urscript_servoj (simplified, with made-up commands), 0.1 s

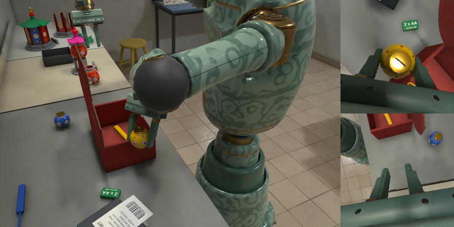R joints 112 38 -104 74 -83 97 -106, 556 -186 270, -13 40 -91, 95 33 1, 30. L joints 99 41 -112 134 107 -124 14, 381 234 133, 24 41 -88, 83 -56 -3, 56. Torso joints 309. Base. Camera 342 813 599, -7 -83 -55, -100 8 0
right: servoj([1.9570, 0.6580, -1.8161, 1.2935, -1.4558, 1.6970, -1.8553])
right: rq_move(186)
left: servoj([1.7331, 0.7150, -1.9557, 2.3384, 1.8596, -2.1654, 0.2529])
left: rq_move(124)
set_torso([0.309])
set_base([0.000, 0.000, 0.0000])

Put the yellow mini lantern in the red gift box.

right: servoj([1.9575, 0.6583, -1.8158, 1.2931, -1.4554, 1.6977, -1.8562])
left: servoj([1.6919, 0.6189, -1.8312, 2.2390, 1.8393, -2.1722, 0.0280])
left: rq_move(138)
set_base([0.000, 0.000, 0.0001])
